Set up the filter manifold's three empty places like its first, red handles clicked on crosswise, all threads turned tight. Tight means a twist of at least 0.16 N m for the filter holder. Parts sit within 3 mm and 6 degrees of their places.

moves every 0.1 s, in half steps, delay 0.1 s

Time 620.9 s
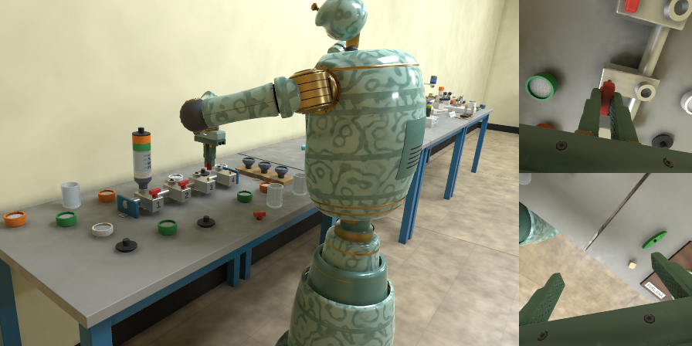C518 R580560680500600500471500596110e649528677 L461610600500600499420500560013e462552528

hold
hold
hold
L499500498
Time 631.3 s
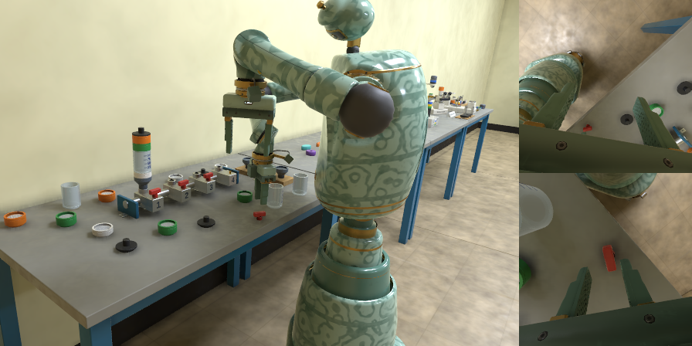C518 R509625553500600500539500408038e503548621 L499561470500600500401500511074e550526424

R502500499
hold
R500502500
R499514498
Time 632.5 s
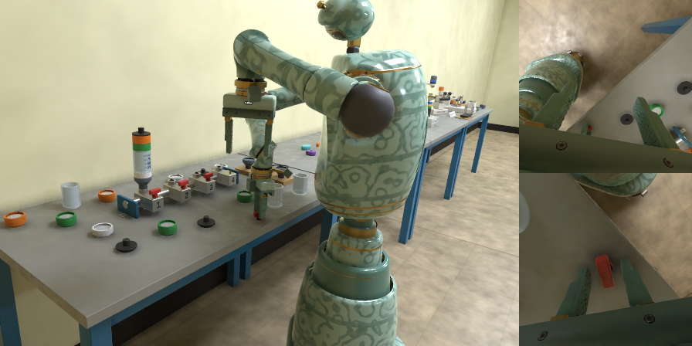C518 R508634552500600500538500408038e505553620 L499561470500600500401500511074e550526424

hold
hold
hold
hold
R500500500500500500495
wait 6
R494466516500496500500
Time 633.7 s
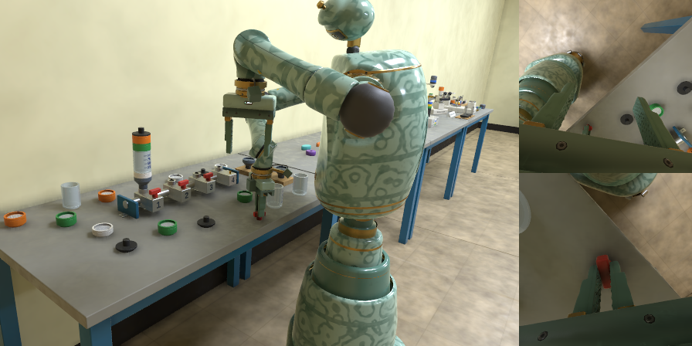C518 R508633552500600500538500408013e505553620 L499561470500600500401500511074e550526424

R485432537498490501500
R472420571500482500500
R463428597500478500500
R456438611500476500500
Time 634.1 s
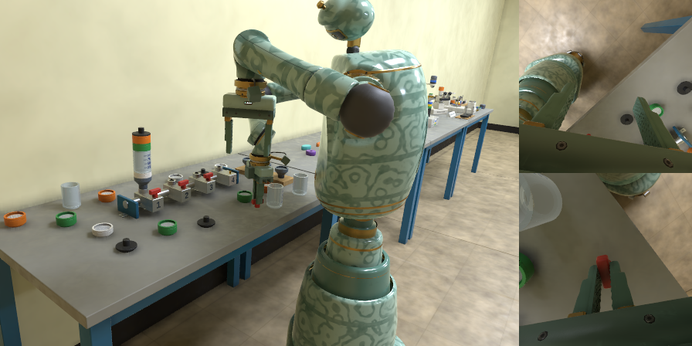C518 R503619565499600499548500412013e503541634 L499561470500600500401500511074e550526424

R453446618502476499500
R452456624502476499500
R452464626502476499500
R450472628500476500500
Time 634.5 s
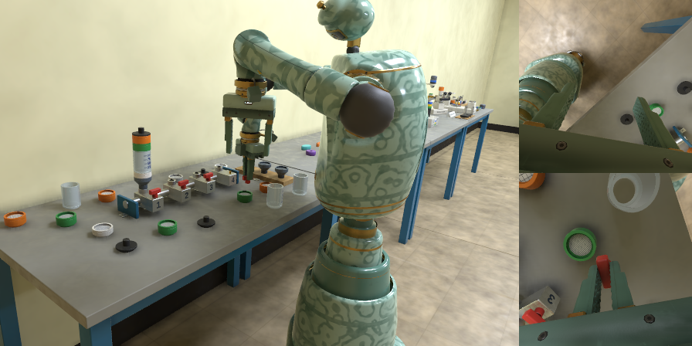C518 R495611587500600499561500421013e509530656 L499561470500600500401500511074e550526424

R450478628501476502500
R450488628503476500500
R453496621502478499500
R463510594500480500500
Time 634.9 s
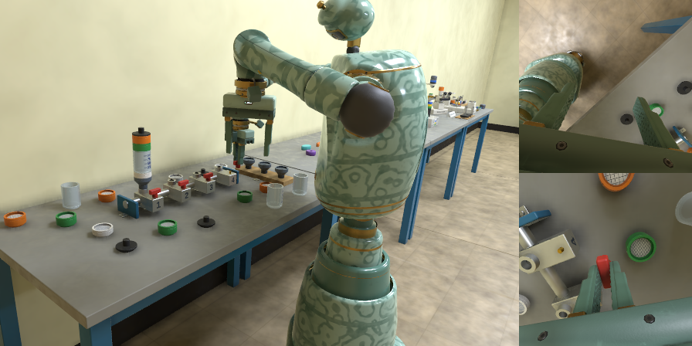C518 R484607613500600500574500432013e520525672 L499561470500600500401500511074e550526424

R477522565501484502500
R488518532501490502500
hold
R500500500
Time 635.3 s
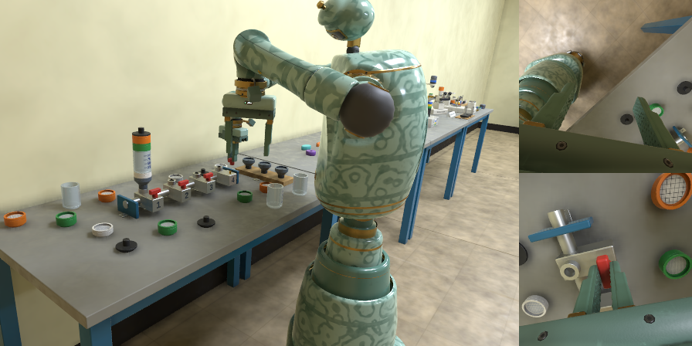C518 R479610625500600499580500440013e523526675 L499561470500600500401500511074e550526424

hold
hold
R500504497
R498508494
R498510494
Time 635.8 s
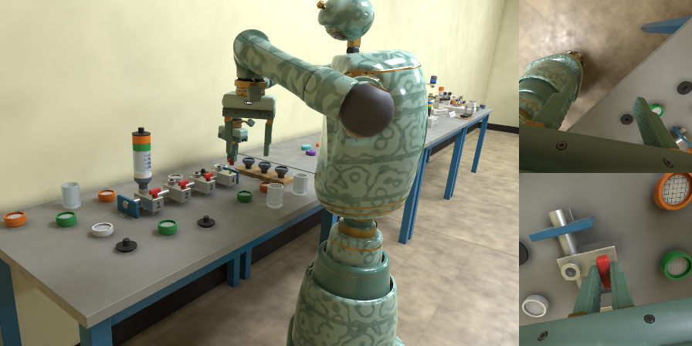C518 R479611624500600499580500440013e522527675 L499561470500600500401500511074e550526424

R498508494
R498508494
R497508495
R497510495
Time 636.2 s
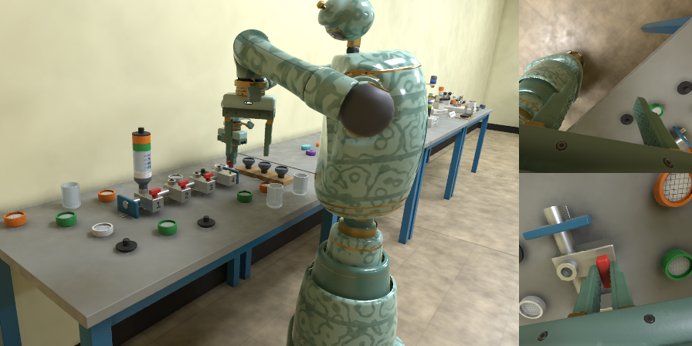C518 R479613623500600499580500440013e521528674 L499561470500600500401500511074e550526424

R499510496
R500510497
R500510500
R500510500
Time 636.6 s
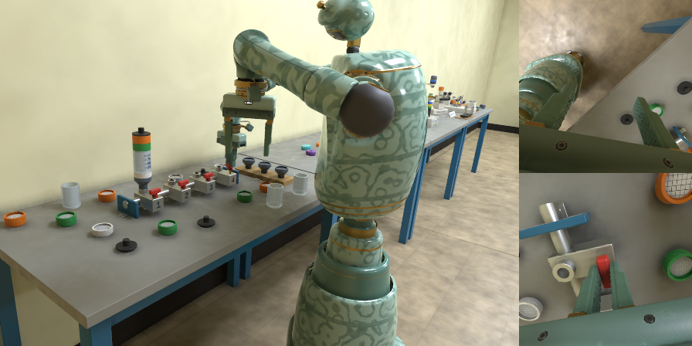C518 R478615622500600499580500440013e520529673 L499561470500600500401500511074e550526424

R500512500
R501512502502500499500
R503512500
R502510499
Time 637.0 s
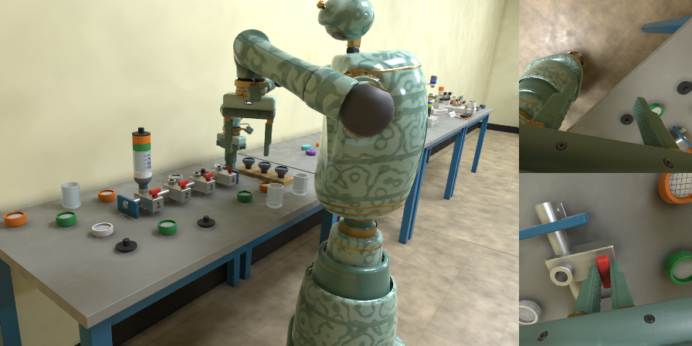C518 R478618623500600500580500440013e520531672 L499561470500600500401500511074e550526424

R500510500
R500498500
hold
R500500500
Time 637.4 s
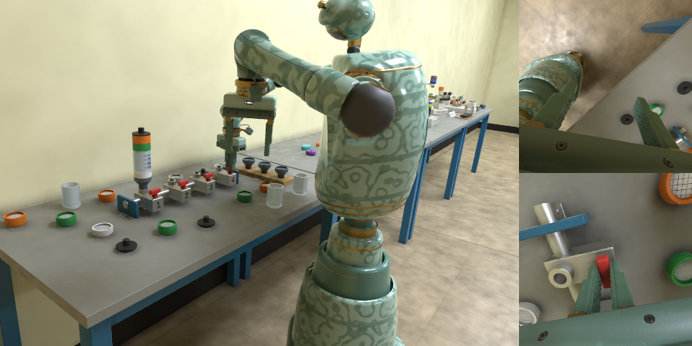C518 R478618622500600500580500440013e520531672 L499561470500600500401500511074e550526424

hold
hold
hold
R500508500
R500516500
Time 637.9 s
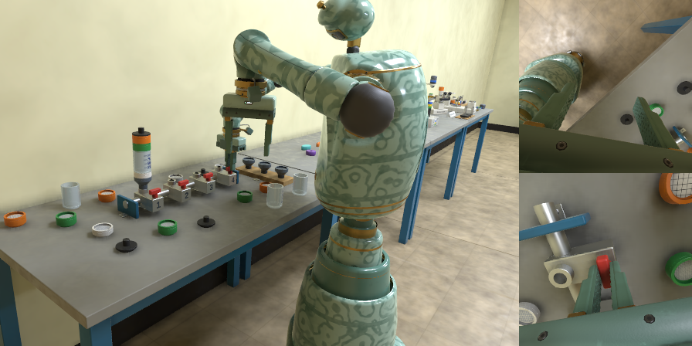C518 R478618622500600500580500440013e520531672 L499561470500600500401500511074e550526424

R502522499
R501528502
R501532502
R502534499
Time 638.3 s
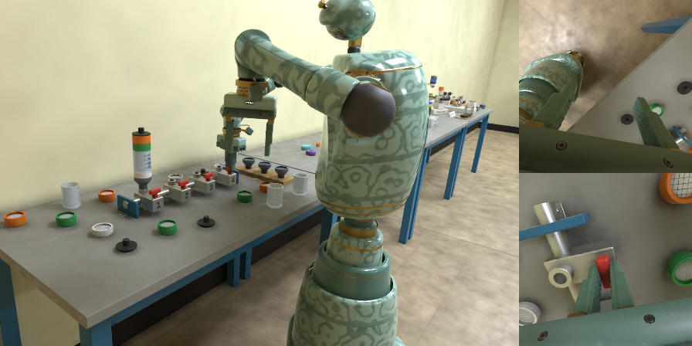C518 R478618623500600500580500439013e520531672 L499561470500600500401500511074e550526424

hold
hold
R503528500
hold
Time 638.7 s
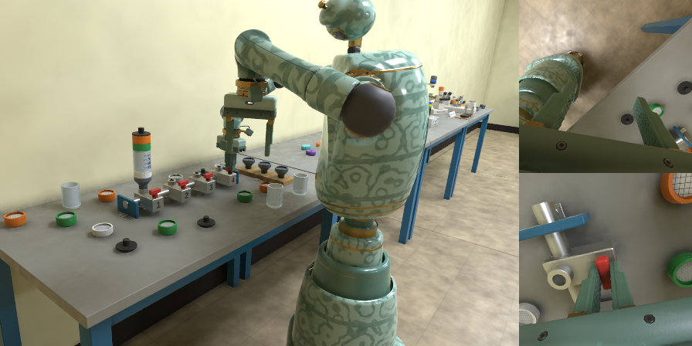C518 R478619622500600500580501439013e520532672 L499561470500600500401500511074e550526424

R503526500
R503516500
R503504500
R503498500
R502494499
hold
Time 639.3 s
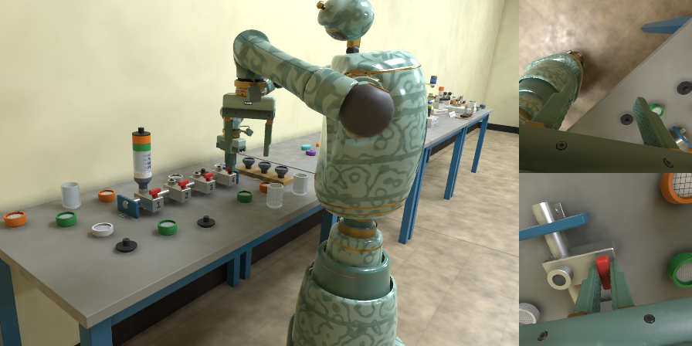C518 R478619622500600500580500439013e520532672 L499561470500600500401500511074e550527424

hold
hold
R502492499500498500513
hold
hold
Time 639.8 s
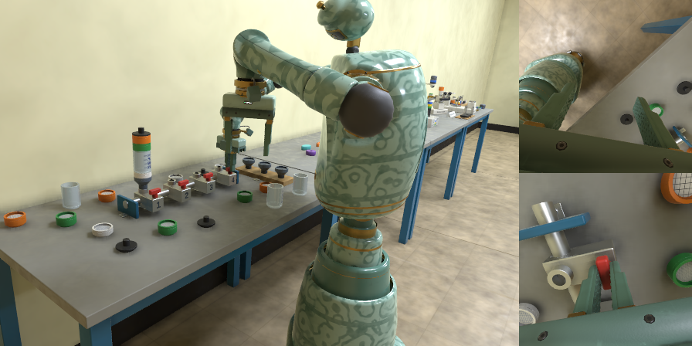C518 R478618622500600500580500440026e520531672 L499561470500600500401500511074e550526424

R501498502
hold
hold
hold
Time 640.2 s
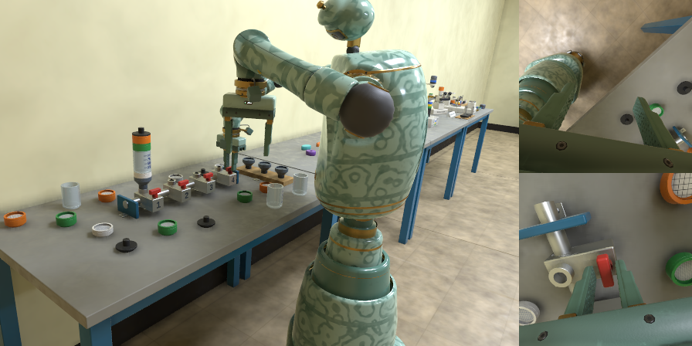C518 R478618622500600500580500440026e520531672 L499561470500600500401500511074e550526424

hold
R503470508500494500504
R508442521500484500522
R516442555500470500500
R526464587500456500520
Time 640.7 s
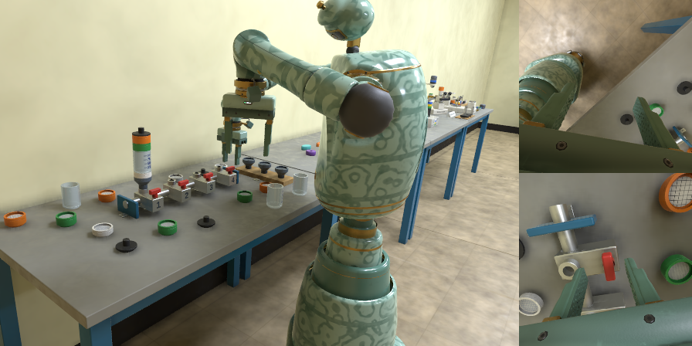C518 R480610628500600500586501450048e524525677 L499561470500600500401500511074e550526424

R532484609499448498500
R536494619499446498506
R537504623502446499500
R537512623503446500500e584512547
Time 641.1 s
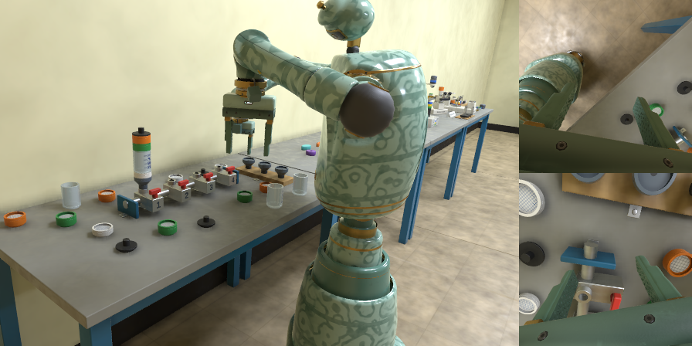C518 R487608651500600499599500486074e541523689 L499561470500600500401500511074e550526424

R536520619502444499500e578522538
R535528612502446499500e569528530
R525536585502454499500
R516538555502466499500
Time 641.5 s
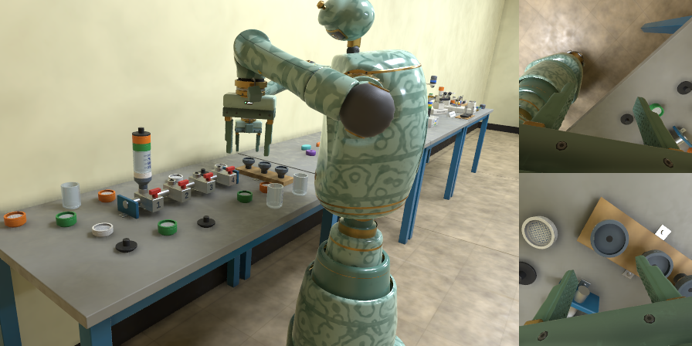C518 R493613674500600500597500523074e555528696 L499561470500600500401500511074e550527424

R507524524500480500500
R503508508
hold
hold
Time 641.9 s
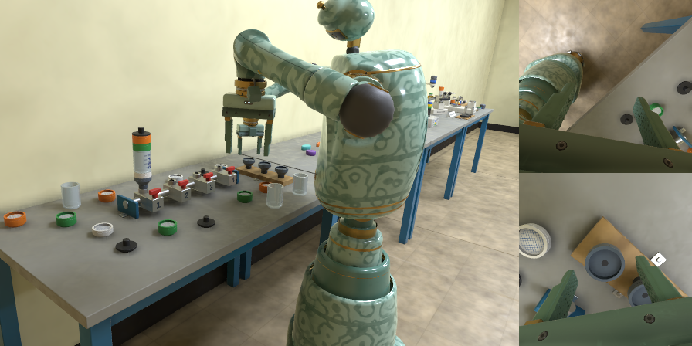C518 R494617677500600500595500531074e556529696 L499561470500600500401500511074e550527424

R499518496
R500534493
R501540494
R500534497
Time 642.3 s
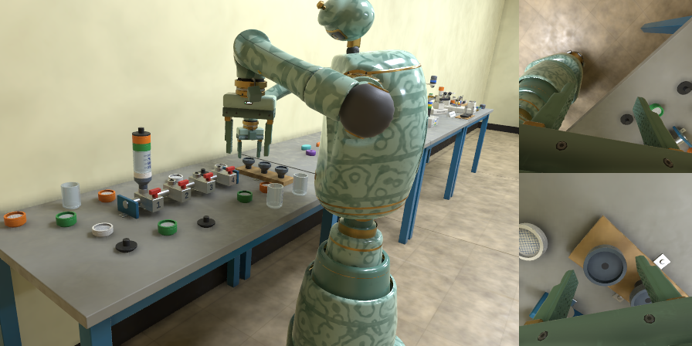C518 R494623676500600500595500531074e554531695 L499561470500600500401500511074e550527424

R499524498
R500514500501500502500
hold
hold
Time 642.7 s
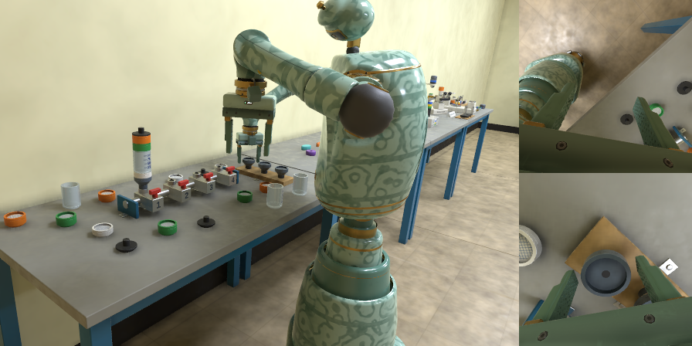C518 R494626676500600500595500531074e552532695 L499561470500600500401500511074e550527424

hold
R500498500500500500476
hold
hold
hold
